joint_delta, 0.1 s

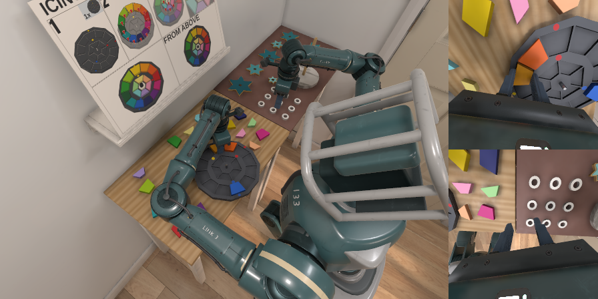R joints 94 75 -73 122 -78 106 -148, 354 -321 97, 1 1 -100, 28 -96 0, 43. L joints 89 4 -82 83 89 -97 -42, 438 -57 31, 0 -1 -100, -85 52 -1, 32. Torso joints 246. Base. Camera 123 359 819, 31 -45 -84, -80 -59 2

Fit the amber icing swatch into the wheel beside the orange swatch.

L500500500500500500500511
